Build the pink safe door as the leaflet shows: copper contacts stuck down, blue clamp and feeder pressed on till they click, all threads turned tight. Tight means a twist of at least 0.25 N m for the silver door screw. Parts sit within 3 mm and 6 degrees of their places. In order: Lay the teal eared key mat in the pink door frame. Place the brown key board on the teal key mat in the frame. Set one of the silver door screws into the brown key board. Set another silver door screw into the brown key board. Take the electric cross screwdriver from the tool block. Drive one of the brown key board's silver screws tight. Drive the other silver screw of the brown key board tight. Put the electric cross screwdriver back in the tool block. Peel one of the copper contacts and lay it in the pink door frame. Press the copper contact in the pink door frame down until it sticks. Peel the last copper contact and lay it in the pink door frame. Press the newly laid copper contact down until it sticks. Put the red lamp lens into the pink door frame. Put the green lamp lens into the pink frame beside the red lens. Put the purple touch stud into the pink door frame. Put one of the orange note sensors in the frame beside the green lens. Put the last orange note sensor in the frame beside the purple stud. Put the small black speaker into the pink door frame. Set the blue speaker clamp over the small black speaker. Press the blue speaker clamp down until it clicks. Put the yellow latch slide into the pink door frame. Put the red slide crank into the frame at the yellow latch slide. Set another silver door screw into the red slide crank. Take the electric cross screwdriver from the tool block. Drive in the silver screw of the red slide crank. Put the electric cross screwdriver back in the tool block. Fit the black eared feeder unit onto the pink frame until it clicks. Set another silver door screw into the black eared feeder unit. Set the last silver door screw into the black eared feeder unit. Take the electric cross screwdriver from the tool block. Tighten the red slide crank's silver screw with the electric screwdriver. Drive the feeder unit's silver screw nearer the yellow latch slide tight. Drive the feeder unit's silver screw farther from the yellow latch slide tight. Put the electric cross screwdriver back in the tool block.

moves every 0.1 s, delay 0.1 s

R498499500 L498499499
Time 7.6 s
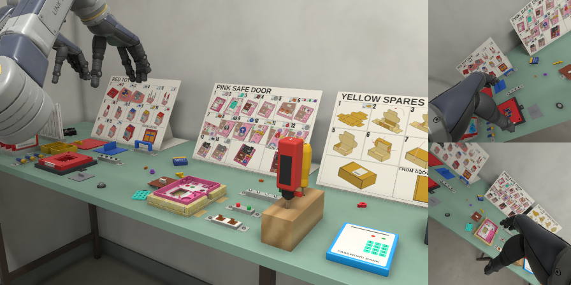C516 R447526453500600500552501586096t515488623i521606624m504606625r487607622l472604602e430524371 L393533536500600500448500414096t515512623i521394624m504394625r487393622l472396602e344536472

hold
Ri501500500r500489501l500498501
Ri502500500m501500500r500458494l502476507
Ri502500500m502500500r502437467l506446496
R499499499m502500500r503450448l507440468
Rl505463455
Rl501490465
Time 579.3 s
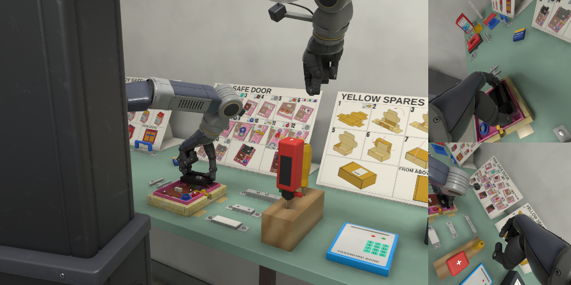C516 R553536448500600500509500600004t517533606i518561608m506543574r490540566l478539559e597469359 L490597497504600495580494441075t516497624i524406625m506406625r490457555l478459551e442533446

L499502499t502462494
L498501499
L497501499
L497501499500500499500
L497501500
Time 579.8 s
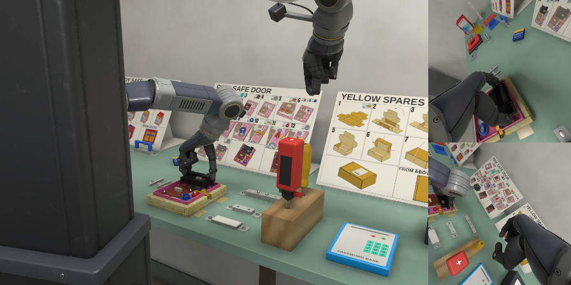C516 R553536448500600500509500600004t517533606i518561608m506543574r490540566l478539559e597469359 L490597497504600496580494440075t515497624i524406625m506406625r490457555l478459551e442533446

L497501500501500500500
L498502500501500501500
L500501500502500502500
L500500499502500503500
L500500498502500503500
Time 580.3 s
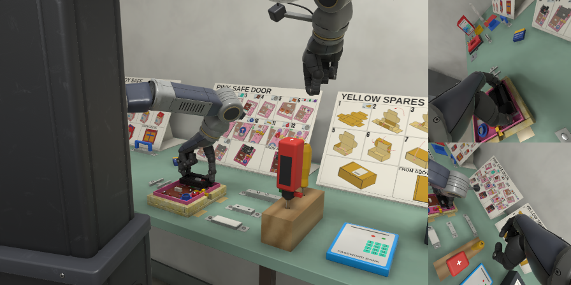C516 R553536449500600500509500600004t517533606i518561608m506543574r490540566l478539559e597469359 L490598497501600498580498440075t516497624i524406625m506406625r490457555l478459551e443533445

L500501498502500502500
hold
L499501499
L499501499500501500500
hold
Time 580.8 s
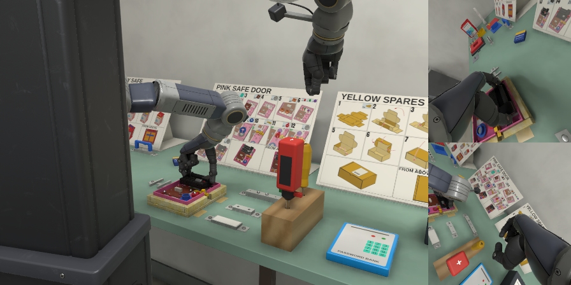C516 R553536448500600500509500600004t517533606i518561608m506543574r490540566l478539559e597469359 L490598497499600500580501440075t516497624i524406625m506406625r490457555l478459551e444533445

Lt500461494
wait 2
L499502499t501454491i499525500m500522498
L499504499t501452490m500523497
L499506499i499526499m500524497
L498508499
L498511499t502452490
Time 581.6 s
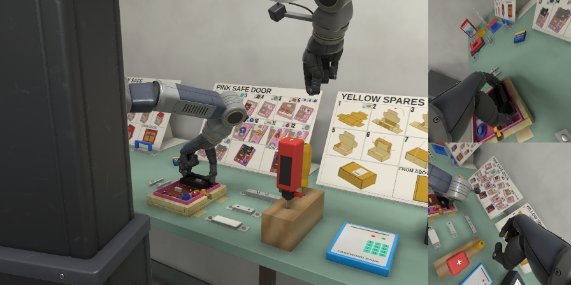C516 R553536448500600500509500600004t517533606i518561608m506543574r490540566l478539559e597469359 L490599497499600500580501440075t515497624i524406625m506406625r490457555l478459551e444532445

L498513499
L498515498t503451489i498525499m500523497
L498517498
L498517498
L497517498
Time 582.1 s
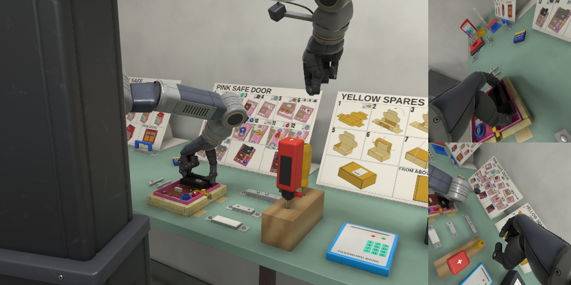C516 R553536448500600500509500600004t517533606i518561608m506543574r490540566l478539559e597469360 L490599497499600501580501440075t515496624i523406625m505406625r490457555l478459551e446532445

hold
L497517498
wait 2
L497515498e502500501
L497512498
L497508499
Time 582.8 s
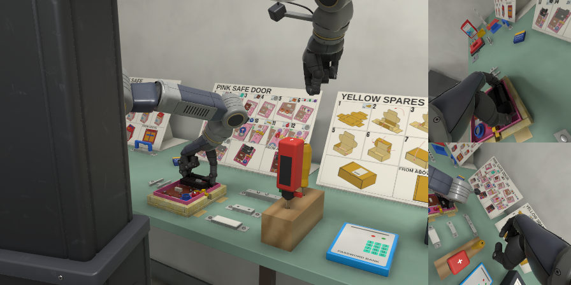C516 R553536448500600500509500600004t517533606i518561608m506543574r490540566l478539559e597469360 L490600497499600501580502440075t515496624i523406625m505406625r490457555l478459551e445532445

L497505499
L497502498
L498500498
L498498499
L498498499
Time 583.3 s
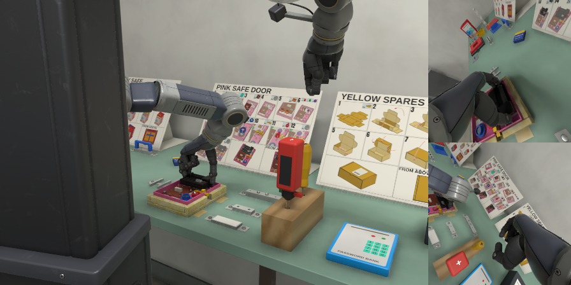C516 R553536449500600500509500600004t517533606i518561608m506543574r490540566l478539559e597469359 L490599497499600500580501440075t515496624i523406625m506406625r490457555l478459551e444532446

L498497499500500500500
hold
hold
hold
hold
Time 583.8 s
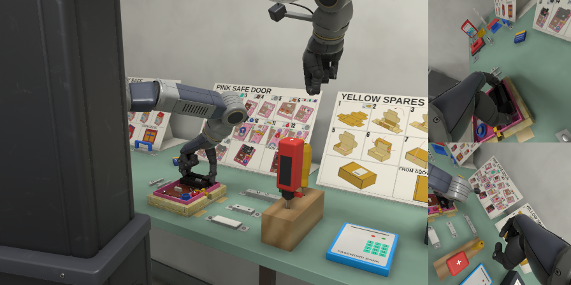C516 R553536449500600500509500600004t517533606i518561608m506543574r490540566l478539559e597469359 L490599497498600500580501440075t516496624i523406625m506406625r490457555l478459551e444532446

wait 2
L499500499
hold
L499501499
L498502499
L498502499
hold
